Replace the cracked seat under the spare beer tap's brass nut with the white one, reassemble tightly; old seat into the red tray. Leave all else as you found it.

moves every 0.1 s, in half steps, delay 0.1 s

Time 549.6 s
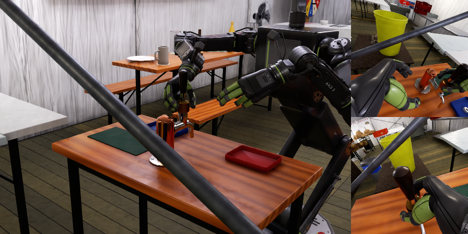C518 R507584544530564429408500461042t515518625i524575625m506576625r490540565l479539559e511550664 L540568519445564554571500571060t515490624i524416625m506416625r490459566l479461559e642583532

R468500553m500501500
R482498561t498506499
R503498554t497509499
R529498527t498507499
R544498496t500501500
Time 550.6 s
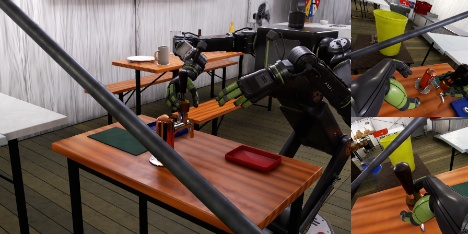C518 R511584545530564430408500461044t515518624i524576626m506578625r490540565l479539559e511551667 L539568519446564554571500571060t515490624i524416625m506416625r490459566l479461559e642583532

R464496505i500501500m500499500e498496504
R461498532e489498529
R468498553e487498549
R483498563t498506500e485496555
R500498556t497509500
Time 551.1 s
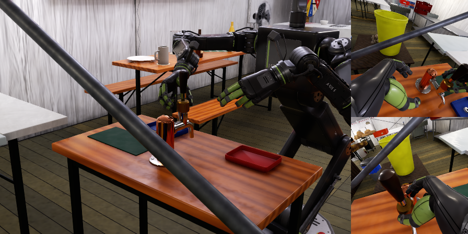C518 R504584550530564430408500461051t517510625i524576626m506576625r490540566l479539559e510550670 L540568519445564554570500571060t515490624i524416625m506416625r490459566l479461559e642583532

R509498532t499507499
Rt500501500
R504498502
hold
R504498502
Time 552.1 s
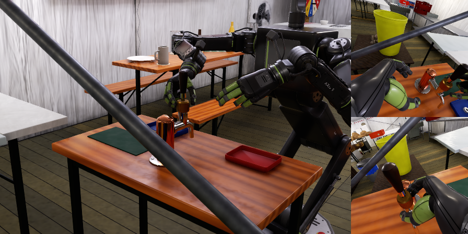C518 R509584551526565428406500465048t515518625i523582626m506579626r490540566l479539559e509551672 L539568520446564554571500571060t515490624i524416625m506416625r490459566l479461559e642583532

R501498453499504498500i500494500
R474498483498506501500i500498500m500496500
R463496508498504501500m500499500
R463498535500506500500i500501500
R475498556500506500500
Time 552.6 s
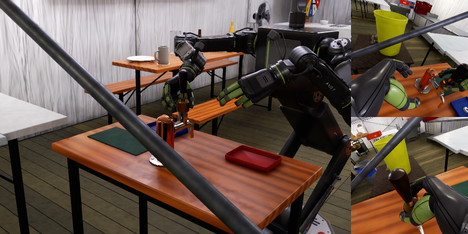C518 R506584545524564427405500469046t516514625i524575626m506576625r490540566l479539559e512551664 L540568519445564554571500571060t515490624i524416625m506416625r490459566l479461559e642583532

R492498562500506500500t498506499
R510498554500506500500t497509499
R534498522500506500500
R542498489500506500500t500501500
R537498460500506500500t501499500
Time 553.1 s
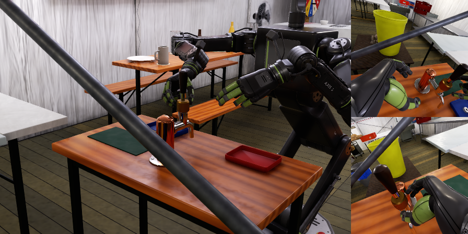C518 R508584555519564426403500475042t514519624i524576626m506576625r490540566l479539559e509552673 L539568520446564554571500571060t515490624i524416625m506416625r490459566l479461559e642583532

R526498446500504500500
R511498443500502500500i500494499m500499500
R493498456500502500500i500494499
R470498488500506500500i500499500m500496499
R464496514497504499500
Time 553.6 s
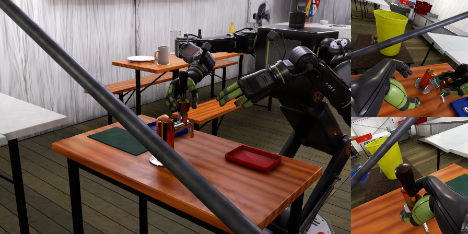C518 R508584544515565425402500480043t515518624i523575625m506577626r490540565l479539559e513553661 L540568519446564554571500571060t515490624i524416625m506416625r490459566l479461559e642583532

R467500540500506500500m501500500r500500501e487494538
R481500559500506500500m500501500
R499498563500508500500t497505500
R517498550500506500500t496508499
R535496517t498506499
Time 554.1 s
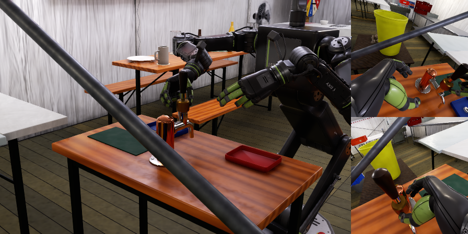C518 R505584554511564424401500486046t516515625i524576626m506576625r490540566l479539559e510552669 L540568519446564554571500571060t515490624i524416625m506416625r490459566l479461559e643582532

R540498486t500501500
R532500459500500500500
R518498443
R504498442
R487498457i500495499m500496500
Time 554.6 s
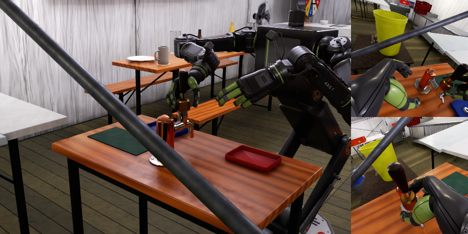C518 R511584547510564424401500487046t515518624i524578626m506580625r490540566l479539559e512553663 L539568519446564554571500571060t515490624i524416625m506416625r490459566l479461559e642582532

R467496491m500497500
R464494518i500501500
R468496541
R484498553
R505498532m500501500
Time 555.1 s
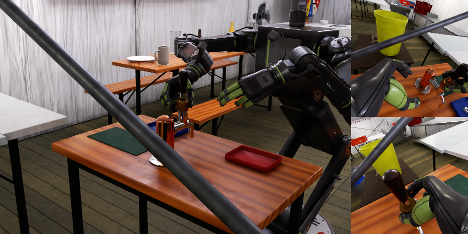C518 R505584548511564424401500486050t515511625i524576625m506576625r490540566l479539559e512553663 L540568519445564554570500571060t515490624i524416625m506416625r490459566l479461559e643582532

R522498501t500508499
R522500490t501507499
Rt500503500
R504498502t500499500
R502496503
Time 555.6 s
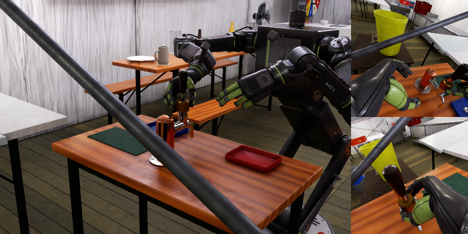C518 R507584549511564424401500486042t515519624i524577625m506577625r490540566l479539559e511553665 L539568519446564554571500571060t515490624i524416625m506416625r490459566l479461559e642582532

R503496505
R515498519
R525498527
R522498499i500499500
R516498460i500494500
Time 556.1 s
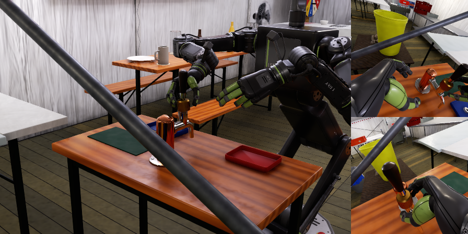C518 R510584552510564424401500487047t515517624i524582626m506577625r490540566l479539559e511553667 L539568519446564554571500571060t515490624i524416625m506416625r490459566l479461559e642582532

R502496448i500492500m500499500
R485496458i500493499m500496499 L503498501
R466496490i500498500m500496500
R462496518i500501500m500499500
R468498541i500502500
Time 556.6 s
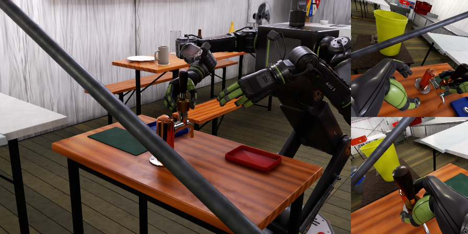C518 R506584544511564424401500486043t515517624i524574625m506576625r490540566l479539559e513553660 L540568519446564554571500571060t515490624i524416625m506416625r490459566l479461559e642582532

R484498553
R505498532t499506500
R523498500t500508500
R523498487t500507500
R510498494t500504500
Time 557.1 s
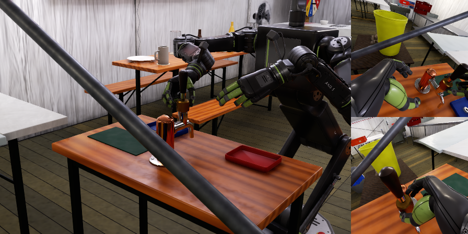C518 R507584550511564424401500486043t515517624i524576625m506576625r490540566l479539559e511554666 L539568519446564554571500571060t515490624i524416625m506416625r490459566l479461559e642582532

Rt501500500
Rt500499500
Rt500498500
hold
R501500502
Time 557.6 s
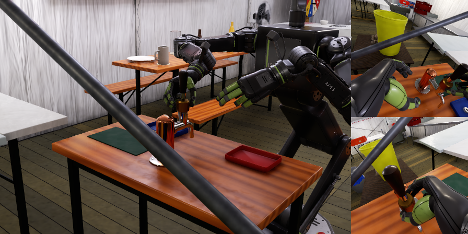C518 R507584549511564424401500486043t515518624i524576625m506576625r490540566l479539559e511554665 L539568519446564554571500571060t515490624i524416625m506416625r490459566l479461559e642582532

hold
hold
hold
Rt500505500i500495500m500495500
hold
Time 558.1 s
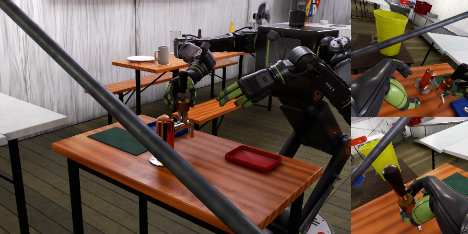C518 R507584549511564424401500486043t515518624i524576625m506576625r490540566l479539559e511554665 L539568519446564554571500571060t515490624i524416625m506416625r490459566l479461559e642582532

Rt500505500i500495500m500495500
Rt500501500i499500500m500499500
Rt501508499i499497500m500497499r500500499l500501499
Rt501516497i499493499m500493498r500500497l501501498
Rt502521495i499490498m500491497l501500497
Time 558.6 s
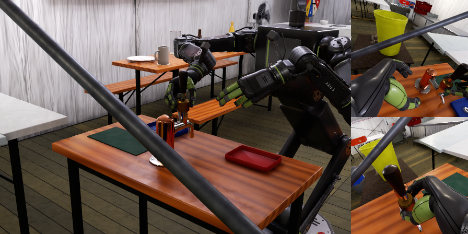C518 R507584549511564424401500486037t515520625i523572625m506572625r490540566l479539559e511554665 L539568519446564554571500571060t515490624i524416625m506416625r490459566l479461559e642582532

Rt501519495r500500497l501500497
Rt502520495i499489498m500489497r500500497
Rr500500497l500500498
Rr500500497l500500498
Rr500500497l500500498
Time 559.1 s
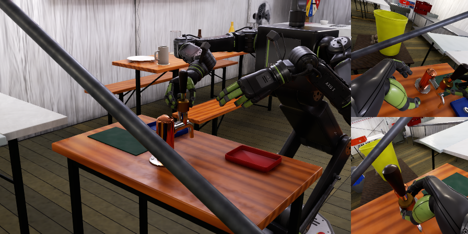C518 R507584549511564424401500486034t515522624i524571626m506571625r491540560l479539555e511554665 L539568519446564554571500571060t515490624i524416625m506416625r490459566l479461559e642582532

R498498501500492500500
R498498501500478500500r499501498l500501498
R496496500500468500500
R494496501500462500500
R496496500500460500500r500501499l500501499
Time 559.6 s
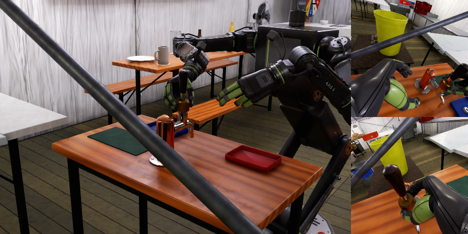C518 R507584549524565427405500469034t515522624i524571626m506571625r490541557l479540552e510553668 L539568519446564554571500571060t515490624i524416625m506416625r490459566l479461559e642582532

R496496500500462500500
R497494499500462500500
R497492499498464501500r500502499l500501500
R497488499498466501500
R497486499500468500500
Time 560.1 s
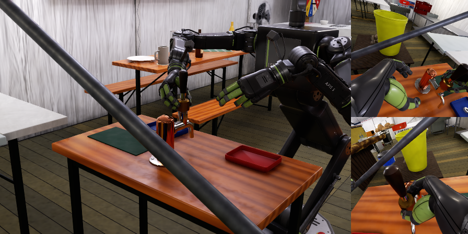C518 R507584549547564440421500438034t515522624i524571626m506571625r490543556l478542551e510548670 L539568519446564554571500571060t515490624i524416625m506416625r490459566l479461559e642582532

R502484499500474500500
R504478502498482501500
R502468503498490501500
R502460503
R502456503
